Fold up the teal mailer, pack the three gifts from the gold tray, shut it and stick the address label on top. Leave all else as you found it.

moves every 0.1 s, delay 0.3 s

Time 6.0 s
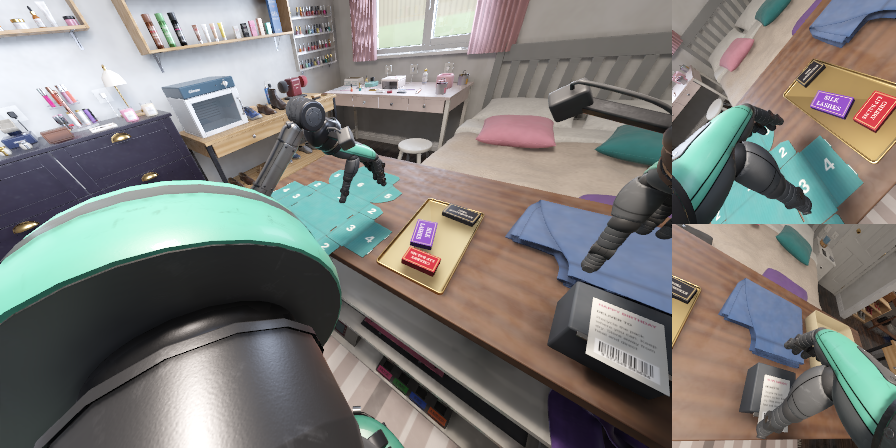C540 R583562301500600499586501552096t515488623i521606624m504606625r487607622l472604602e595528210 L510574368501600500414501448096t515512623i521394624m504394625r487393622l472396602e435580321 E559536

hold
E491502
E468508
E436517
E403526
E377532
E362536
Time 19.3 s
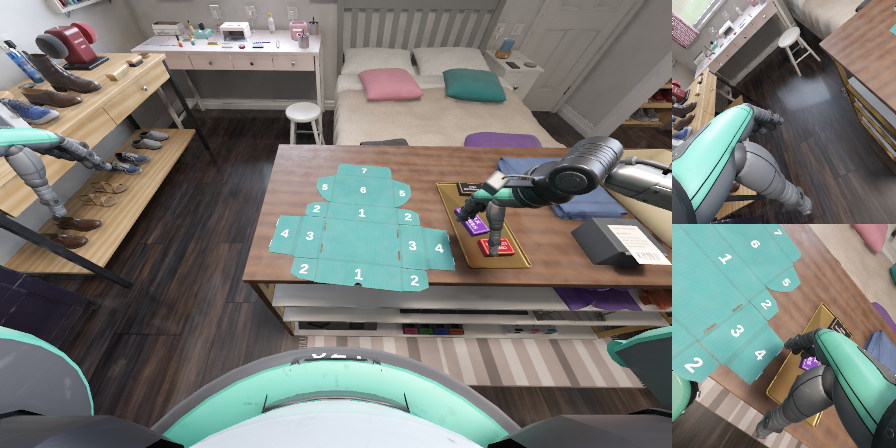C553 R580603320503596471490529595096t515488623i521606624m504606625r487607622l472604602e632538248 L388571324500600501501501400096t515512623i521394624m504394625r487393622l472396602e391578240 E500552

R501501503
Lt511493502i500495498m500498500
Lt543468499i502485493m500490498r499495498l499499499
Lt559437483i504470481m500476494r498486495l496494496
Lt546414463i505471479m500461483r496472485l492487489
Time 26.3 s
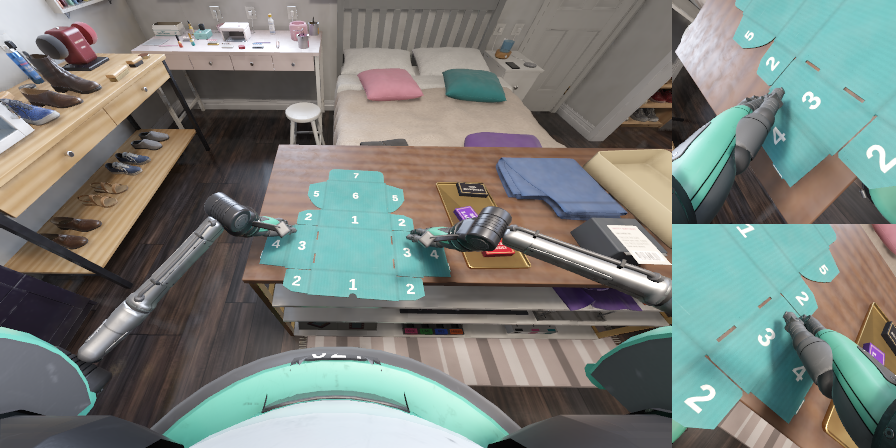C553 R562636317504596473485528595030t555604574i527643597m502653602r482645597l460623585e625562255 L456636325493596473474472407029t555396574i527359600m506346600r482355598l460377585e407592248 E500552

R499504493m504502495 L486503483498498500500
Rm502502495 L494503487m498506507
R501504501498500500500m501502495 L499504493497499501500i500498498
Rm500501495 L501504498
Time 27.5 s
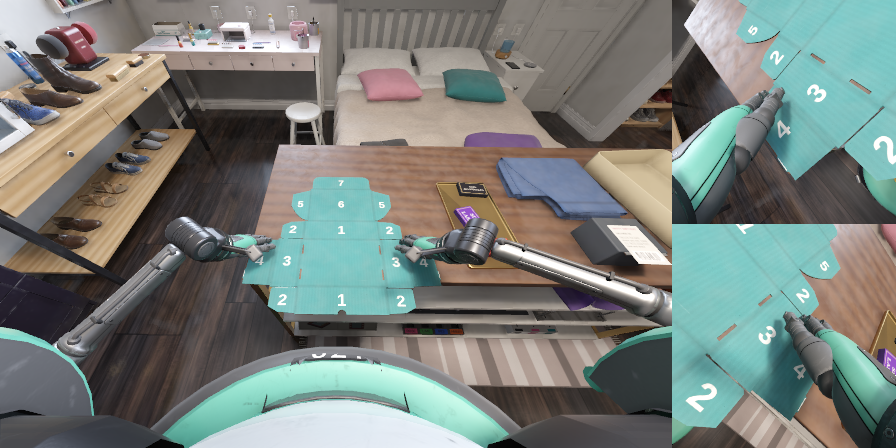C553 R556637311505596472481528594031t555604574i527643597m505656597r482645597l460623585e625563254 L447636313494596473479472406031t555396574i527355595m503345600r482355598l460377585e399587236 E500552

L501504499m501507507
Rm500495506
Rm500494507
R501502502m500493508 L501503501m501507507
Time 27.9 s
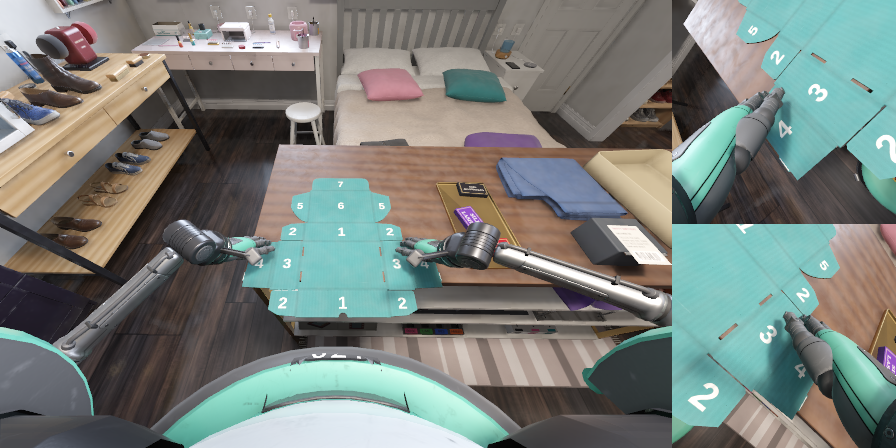C553 R557637309505596473481528594031t555604574i527643597m504657598r482645597l460623585e625562253 L447636311494596473479472406030t555396574i527356596m504346601r482355598l460377585e399586235 E500552

R503489501m500493508 L503494509
R506473500m500493508 L506483521498501500500m501506506
R504475496499494500500m500499502 L502486524502506498500m501501501
R498488488499487500500m500503497 L494498521506511495500m500496496
R493498482500483500500m500504496 L490508518508513494500m500495495
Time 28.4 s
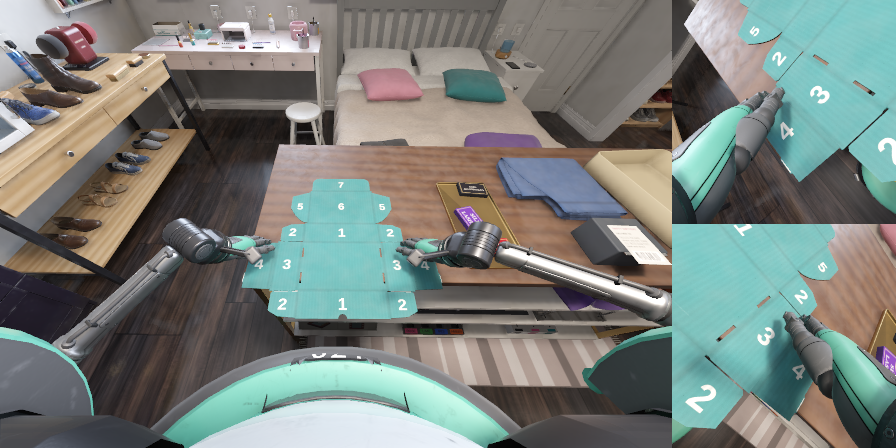C553 R557633309505596472481528594028t555604574i527643597m504650605r482645597l460623585e627558253 L447633314494596472479472406027t555396574i527356596m505353607r482355598l460377585e400587240 E500552

R490502480500482501500 L490511519508514493500m499495496
R488503481500482501500 L490512521508514493500m499497497
R488503483500482500500m500501499 L490513523509514494500
R490504485500482501500m501500500 L491513524509514494500
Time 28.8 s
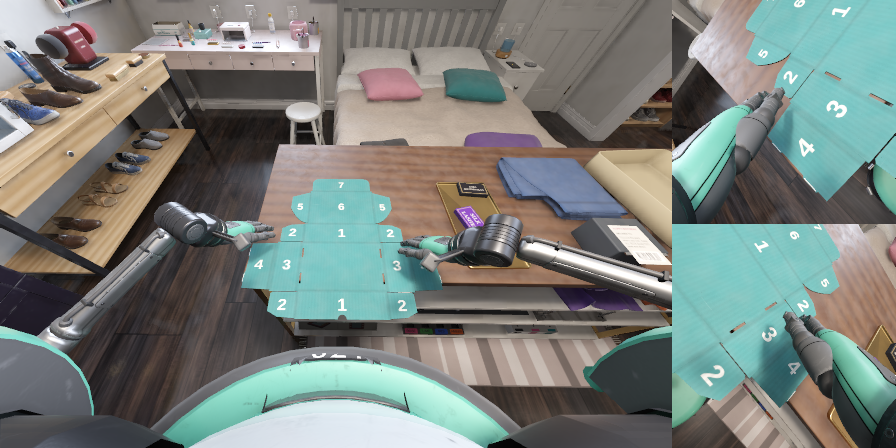C553 R556627304510596474466528590029t555604574i527643597m504652604r482645597l460623585e629554251 L445631321496598480465480409028t555396574i527356596m505350605r482355598l460377585e398585240 E500552

R490503486499483502500 L491513524509514493500
R490503488498483502500m500499500 L492513525509514493500
R490503489498482502500 L493513526509514494500
R489503490498482502500 L493514528509514494500
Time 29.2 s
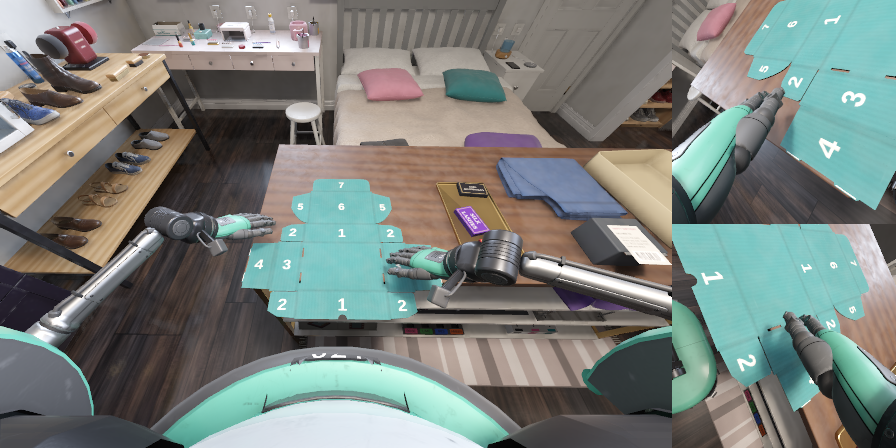C553 R551628295515596478443527577030t555604574i527643597m504654602r482645597l460623585e629553249 L441636331502600493444495417029t555396574i527356596m504347602r482355598l460377585e396583241 E500552

R488504491498483503500 L494514528509514494500
R487504491499483502500 L495514529509514494500
R485504490499483502500 L496514529508514494500
R485508490501485501500 L502515524506511495500
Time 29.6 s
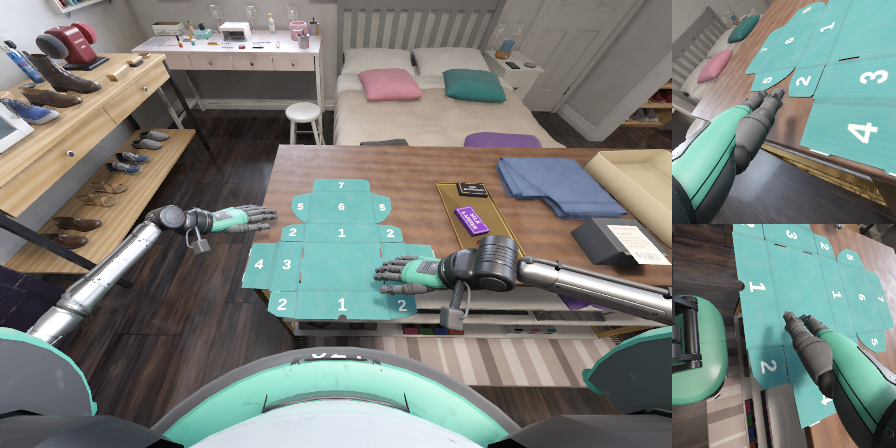C553 R545628289518596481421526556030t555604574i527643597m504653602r482645597l460623585e629555250 L437641343513599506426514434029t555396574i527356596m504347602r482355598l460377585e400586251 E500552

R485513491503488499500 L509516519504506497500
R490518492504494498500 L509513511502503499500
R496521496504500498500
R500521499
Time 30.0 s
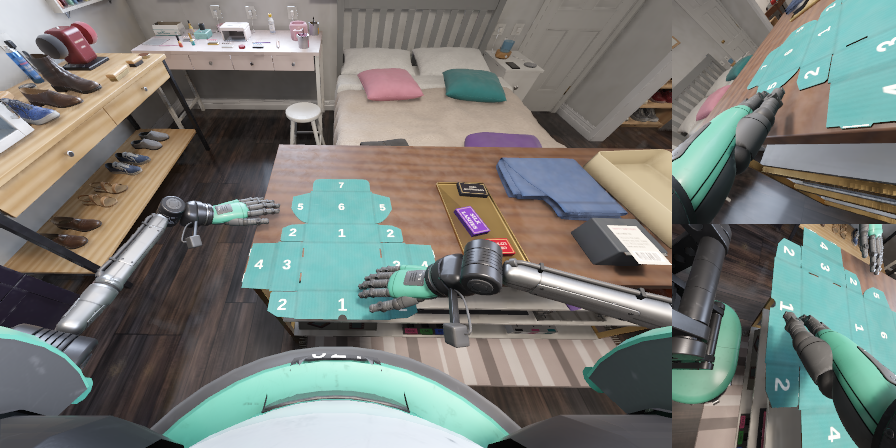C553 R540629285520597485411524538030t555604574i527643597m504653602r482645597l460623585e627559252 L437645353523597513418526449029t555396574i527356596m504347602r482355598l460377585e407588260 E500552

R501519501501501499500
R502514501m500499502 L500503503
R501507502
hold
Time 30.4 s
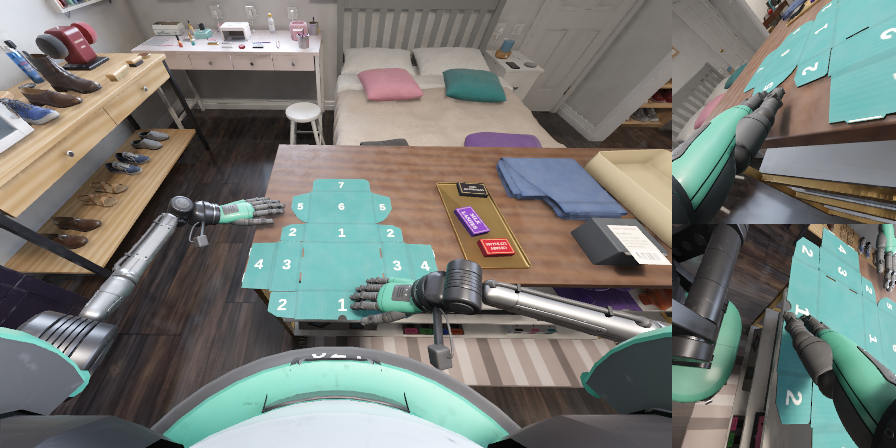C553 R536637283523597491410524535030t555604574i527643597m504653601r482645597l460623585e624565252 L440648355524596514417528452029t555396574i527356596m504347602r482355598l460377585e410589264 E500552

hold
L515504506501504499500
L531506510502508497500
L538508512502510496500
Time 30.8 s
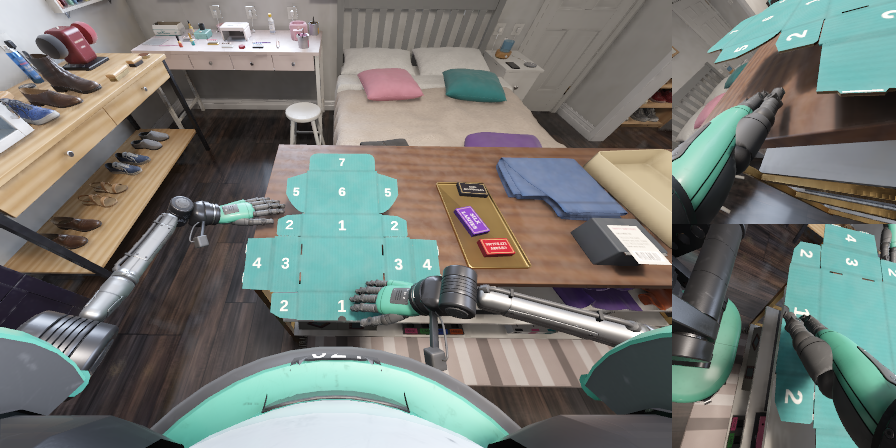C553 R536640282523597492410524536030t555604574i527643597m504653602r482645597l460623585e624566251 L439648355524596514417528452029t555396574i527356596m504347602r482355598l460377585e410589264 E500552

L537508512502510495500
L536506511501508496500
Rm500499500 L536506510500507497500
L536506509500507497500
